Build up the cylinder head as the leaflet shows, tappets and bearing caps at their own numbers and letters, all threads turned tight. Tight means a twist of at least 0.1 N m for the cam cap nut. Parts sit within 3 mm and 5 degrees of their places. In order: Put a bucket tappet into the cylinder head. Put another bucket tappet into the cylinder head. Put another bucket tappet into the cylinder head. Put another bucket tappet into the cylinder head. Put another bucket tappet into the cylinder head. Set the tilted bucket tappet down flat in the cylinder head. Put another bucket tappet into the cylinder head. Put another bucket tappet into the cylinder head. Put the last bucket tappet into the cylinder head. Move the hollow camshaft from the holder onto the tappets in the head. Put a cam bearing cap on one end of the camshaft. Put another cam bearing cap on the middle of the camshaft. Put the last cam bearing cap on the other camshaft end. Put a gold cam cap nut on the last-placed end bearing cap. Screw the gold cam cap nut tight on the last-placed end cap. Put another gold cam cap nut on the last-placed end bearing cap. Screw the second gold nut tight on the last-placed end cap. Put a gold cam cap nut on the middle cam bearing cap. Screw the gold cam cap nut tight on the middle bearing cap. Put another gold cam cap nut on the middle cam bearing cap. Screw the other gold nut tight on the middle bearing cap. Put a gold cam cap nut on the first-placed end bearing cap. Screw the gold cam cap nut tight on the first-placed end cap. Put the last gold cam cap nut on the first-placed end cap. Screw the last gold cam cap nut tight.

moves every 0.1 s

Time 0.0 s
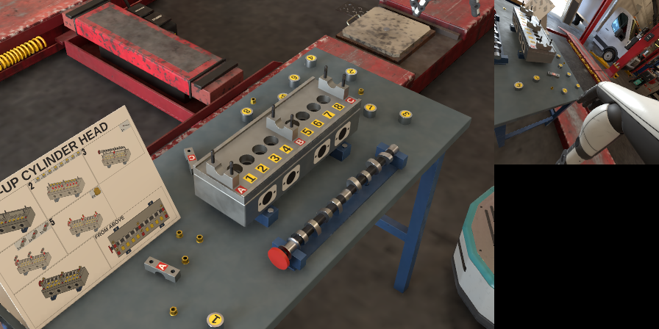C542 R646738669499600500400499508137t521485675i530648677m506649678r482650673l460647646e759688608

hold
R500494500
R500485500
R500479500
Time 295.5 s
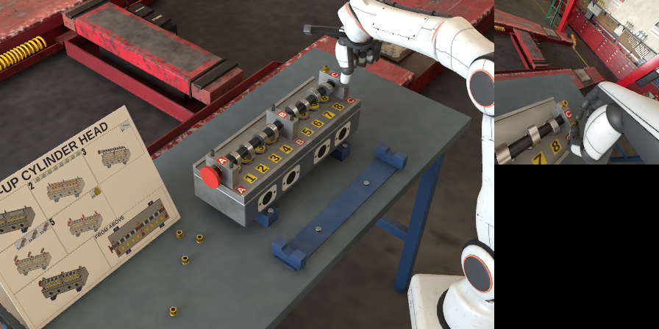C542 R567744596499600500521500598004t525547655i526581657m509563599r486559588l470558579e609656472

Rt492499500i507501500
Rt487504500i511496500
Rt488506500i510494500
Rt494507500i505494499
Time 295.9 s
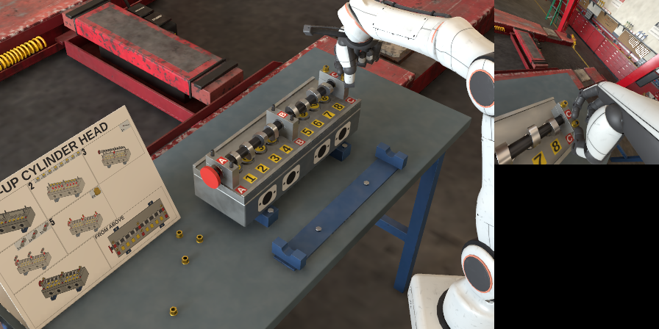C542 R567744596500600500521500598004t514547655i536581657m509563599r486559588l470558579e609656472

Rt501507499i499493498
Rt506508498i495492497
Rt507507498i495492497
Rt506505499i496496498
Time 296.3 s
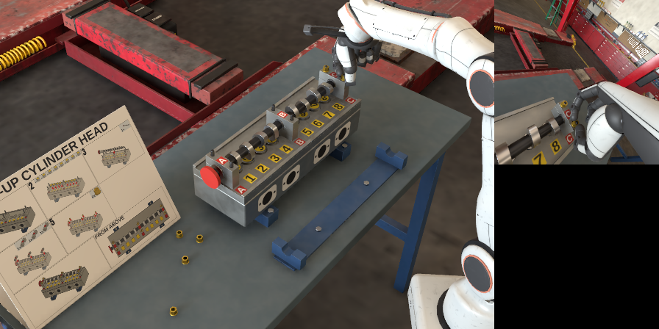C542 R567744596499600500521500598000t513554654i536574656m509563599r486559588l470558579e609656472

Rt506504498
Rt508503498i496496497
Rt508503497i495496496
Rt509504497i495496496
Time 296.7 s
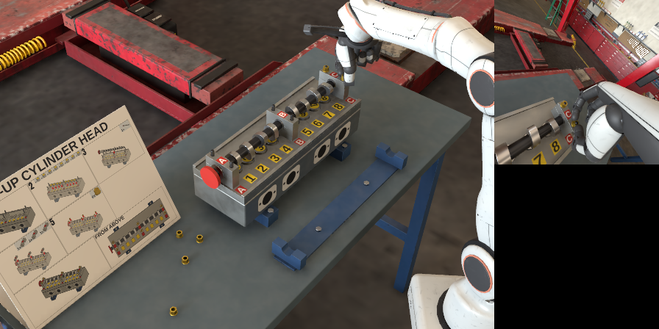C542 R567744596499600500521500598000t516551655i533576657m509563599r486559588l470558579e609656472

Rt509505497i495495496
Rt509506497
Rt508506497i498494497
hold
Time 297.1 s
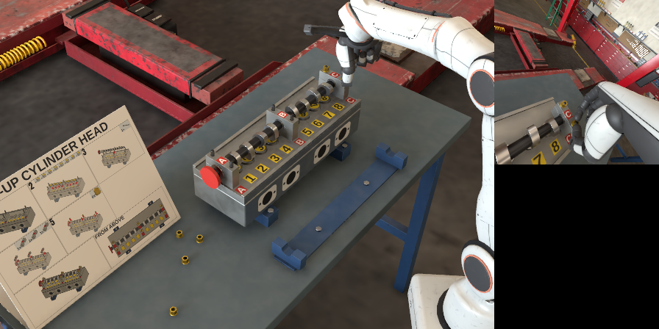C542 R567744596499600500521500598000t521550654i527578657m509563599r486559588l470558579e609656472

Rt505503498i500497497
Rt504498500i500502499
Rt503494501i499505500
hold
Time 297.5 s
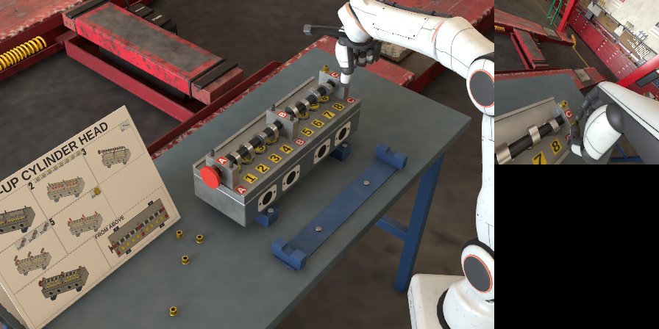C542 R567744596499600500521500598005t526547654i526581657m509563599r486559588l470558579e609656472

Rt500497500
Rt499499500i500501500
Ri501500500
Rt500501500i500501500
Rt500502500i500502500m500500503r500499502l500499501
Rt499503500i499503500r500497505l500499502
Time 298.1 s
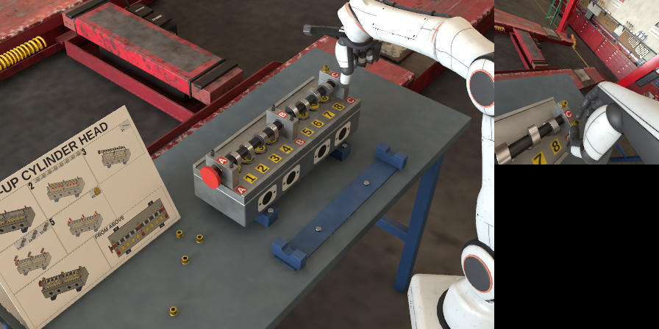C542 R567744596500600500521500598008t525545655i526585657m509563600r486559589l469558580e609656472

Rt499502500m500500503l500500502
R499498499500498500500t500503500i500499500m500499504r499500503l501498504
R498496499501495500500t500502500
R498495498501491500500r500500501l500499502
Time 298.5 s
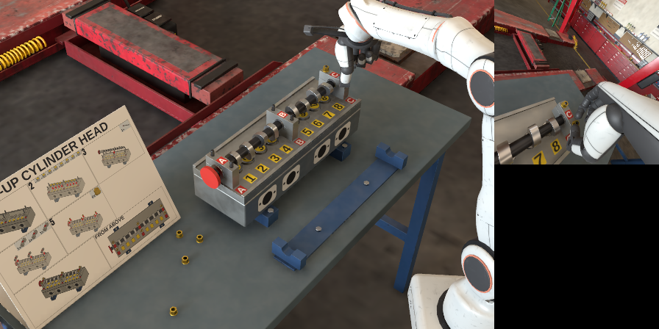C542 R567743596500600500517500598005t525548655i525586657m509562605r486557594l470555584e609656472

R499497498500487500500l500500501
R500498499500484500500
R501499500500483501500
R501499499500483501500
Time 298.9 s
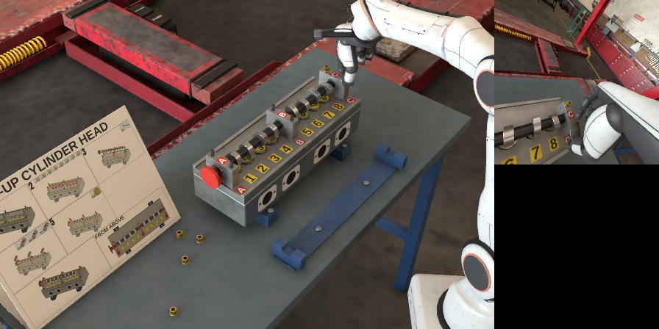C542 R566743596500600500495500600004t524548655i525585657m509562605r486557594l470555585e611655470

R501499499500483501500
R500500499500485501500
R500501500500488501500
R500501500500492501500
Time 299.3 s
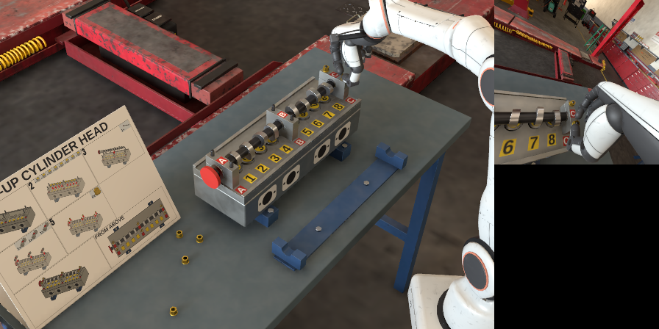C542 R566743596500600500473500596004t524548655i525585657m509562605r486557594l470555585e613655471

hold
hold
hold
hold
Rt500502500i500497500
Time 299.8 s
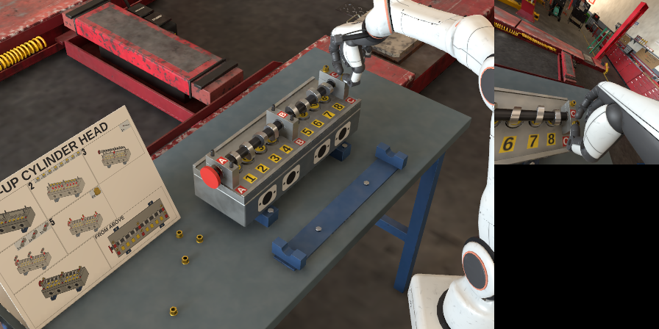C542 R566743596499600500470500595004t524548655i525585657m509562605r486557594l470555585e613655471

Rt500505500i500494500
hold
Rt500499500i501494500
R500500499t501502498i501496498r500500499l501500499
Rt501509495i502491494m500500497r500500496l501501497
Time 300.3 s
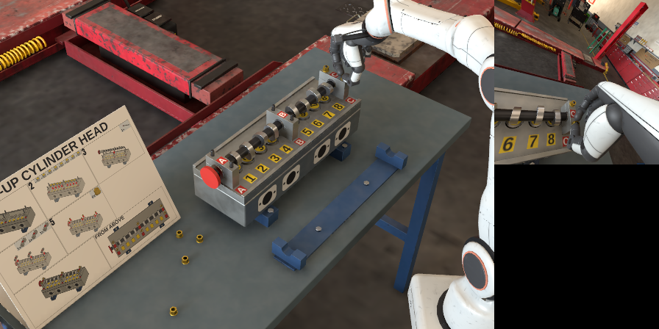C542 R566743596499600500470500595000t525550655i526580657m509562605r486557594l470555584e613655471

Rt502515493i503487491m500499495l501501496
Rt502516493i503486492m500500495r500500496l501501496
Rm500500495r500500496l501501496
Rm500500496r500500496
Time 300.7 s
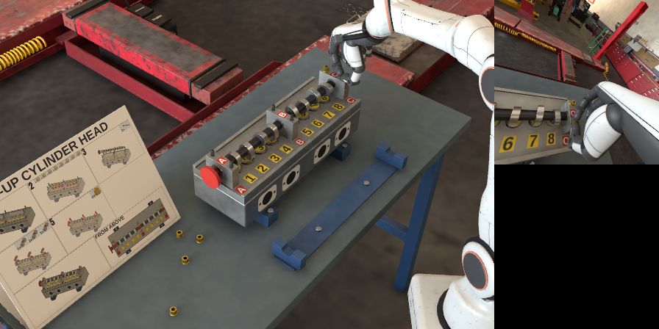C542 R566743596499600500470500595000t525551655i528579657m509562598r486557588l470557579e613655471

Rm500500496r500501496l500501497
Rm500500496r500501496l500501497
Rm500500496r500501496l500501497
Rm500500496r499501496l500501497
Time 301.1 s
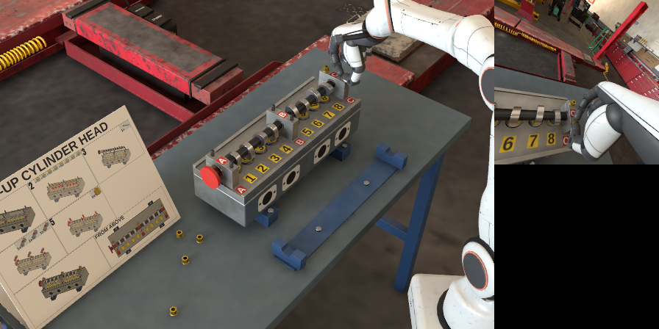C542 R566743596499600500470500595000t525551655i528579657m509562593r486558583l470558575e613655471

R499500499500505500500
R500500499500510500500m500501497r499502498l500501498
R500499499501512500500
R500499499501513499500
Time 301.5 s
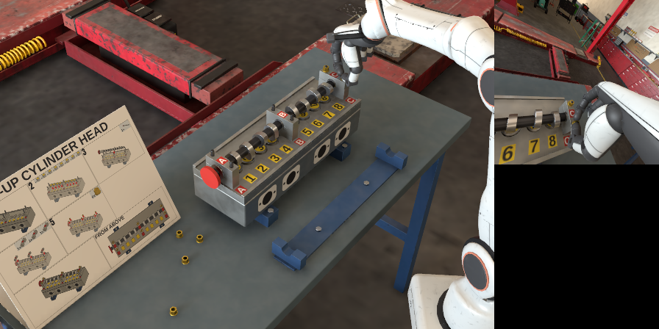C542 R566743596499600500482500598000t524552654i528579657m509563589r486559580l469559573e613655470

R500499499500513499500t504515492m500501500r500502499
R500500499500513499500
R500500499500513500500
R500500499500513500500
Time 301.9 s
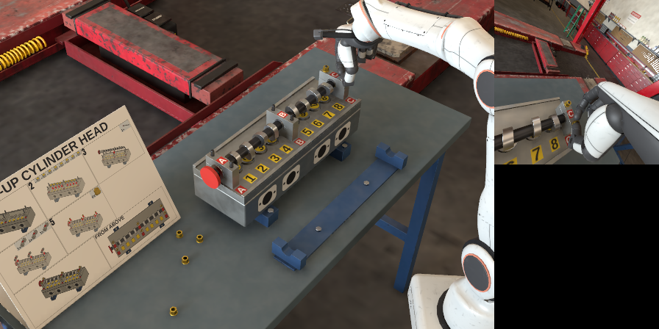C542 R566743596499600500504500600000t523552654i529580657m509564589r486561580l469560572e611655470

R500500500500513499500
R500500500500513499500
R501500499500513500500
R501500499500513500500t506515493
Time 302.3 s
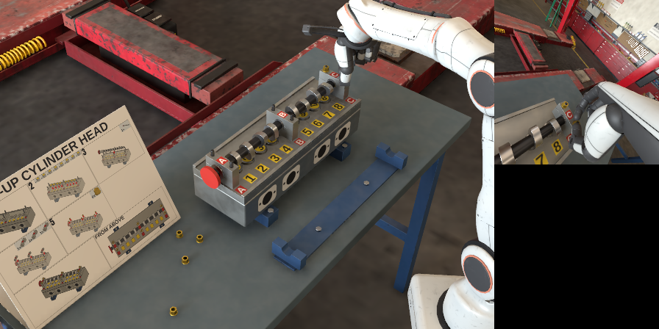C542 R566743596499600501523499597000t522552654i529580657m509564589r486561580l469560572e609656471

R501500499499513499500
R501500499499512499500
R502500499500508500500t507515492i500485491
R502500499
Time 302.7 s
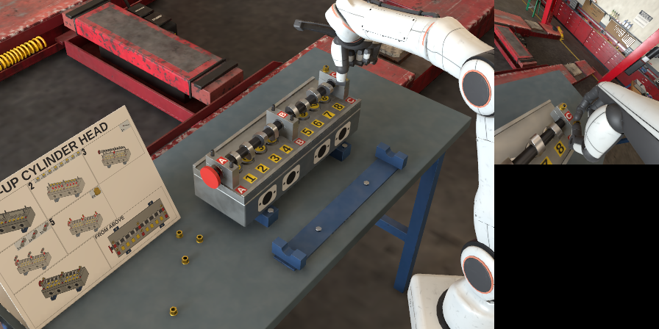C542 R566743596499600501537499593000t522551654i526580657m509564589r486561580l469560572e607657473

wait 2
Rt506512495i502489494
R503499498t502504498i501496498
Rt500499500i500501500
R502497498t499499500
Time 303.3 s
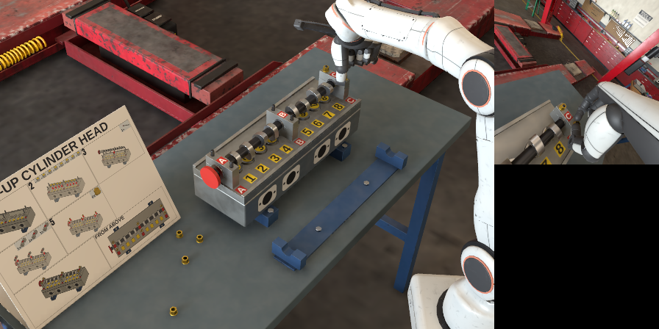C542 R566743596499600501537500593000t524550654i526580657m509564589r486561580l469560572e606657474

R498488495500499500500t499498500i500502500
R492479490500498500500t499497500i499503500
R483478480500496500500t500494500i499506499m500499502r500499502l500499502
R476483472500493499500t501490500i499511499m500499508r500498506
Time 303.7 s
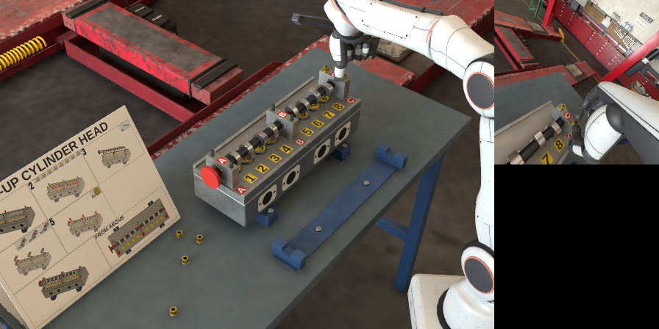C542 R563737592499600501534500594006t522547654i525585657m509564590r486561580l469559573e607656470

R470489464500492500500t501492501m500497510r500499504l501497507
R466493460499491500500t501496500i499505500m500499510r500498509l501499504
R464497458499490500500m500500507l501498507
R463500458499490500500m499501505r500499506l501499506
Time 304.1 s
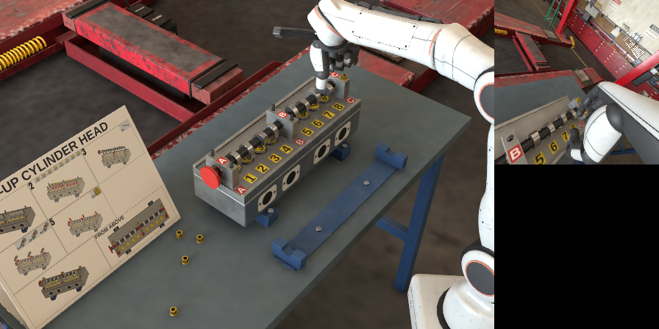C542 R548733576500600501521499598017t524539654i524594657m509561602r486558590l469557580e609654461

R464501458499490501500r500500503l501498504
R464501458499490501500l500500502
R464501458499490501500m500500501r500500501l500500501
R464502458499491500500
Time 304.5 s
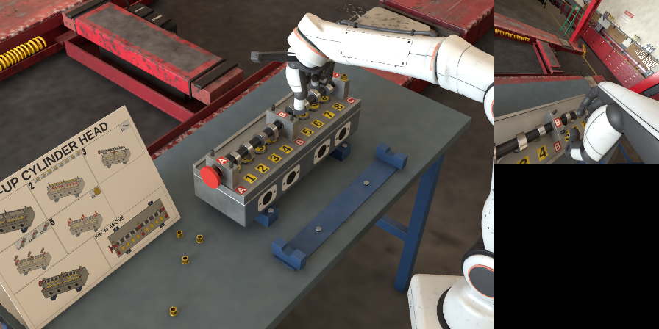C542 R532734558500600501507499600018t524539654i524594657m508562605r486558593l469555584e611653455

R464501458499491500500
R464502458498490501500
R464502459499490501500
R463502458499490501500
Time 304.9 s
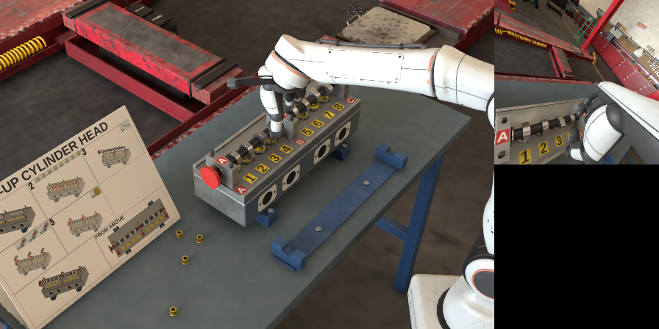C542 R517735540500600501493499600017t524539654i524594657m509561605r486558594l469555584e610652453

R464502458499490501500
R464501459499490501500
R464501459499490501500
R464502459499490501500
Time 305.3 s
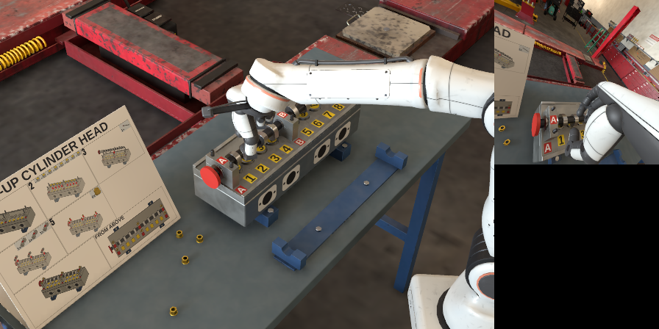C542 R501736523500600501479499598017t524539654i524594657m509561605r486558594l469555584e607653452

R464502459498490501500
R464503459498490500500
R465507460499491501500
R466513461499491501500
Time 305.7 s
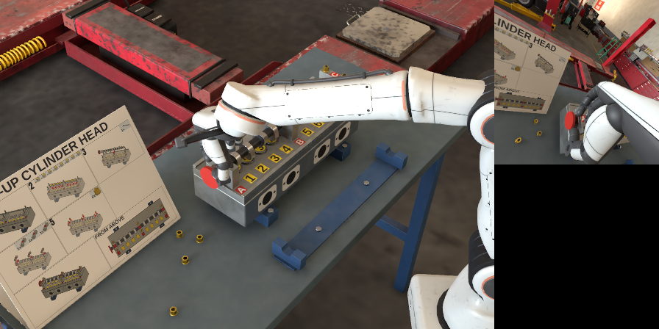C542 R485737505500600501465499594017t524539654i524594657m509561605r486558594l469555584e600654451

R470521465499492501500
R474529470499493501500
R479538476499494501500
R485544482499495501500
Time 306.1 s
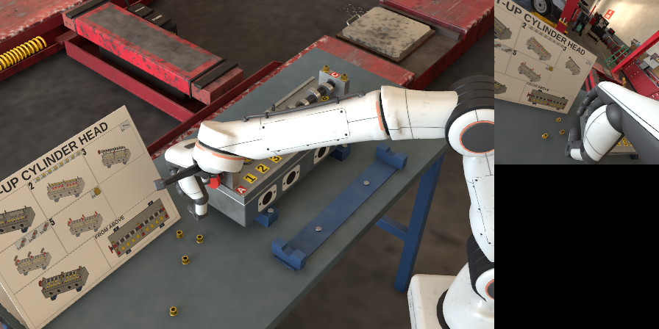C542 R473749492500600500455500590017t524539654i524594657m509561605r486558594l469555584e591657450

R491550489
R496553495499498501500
R499551499
R501547500
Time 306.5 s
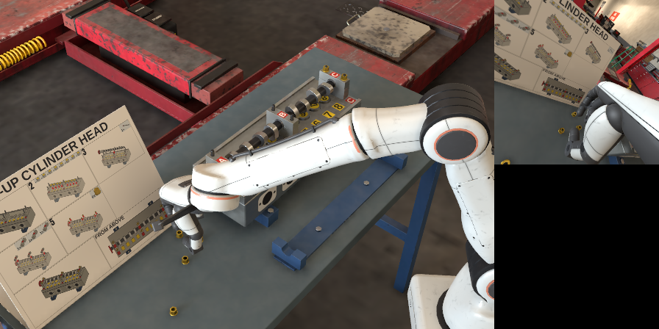C542 R470769488501600500452500588017t524539654i524594657m509561605r486558594l470555584e582661450

R502538501
R501528501
R501515501
hold
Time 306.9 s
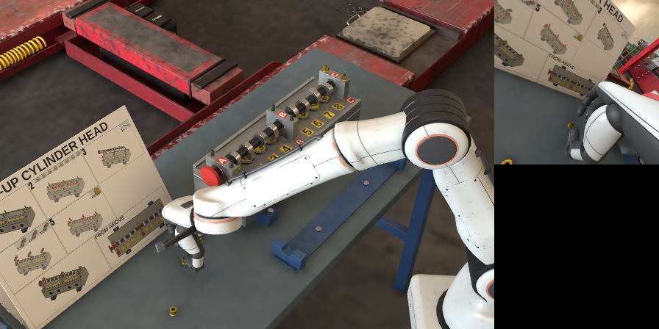C542 R470784488500600499452500588017t524539654i524594657m509561605r486558594l469555584e576664451

hold
hold
R501500500
hold
R501500500t501503500i501497499
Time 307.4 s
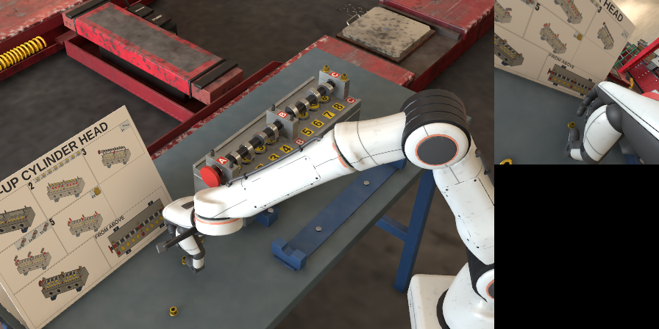C542 R470784488500600500452500588017t524539654i524594657m509561605r486558594l469555584e576664451

R501504501t501505500i501495499
R501509502i500495500
R501512502500501500500i500495500
R501510501t500502500i501495500
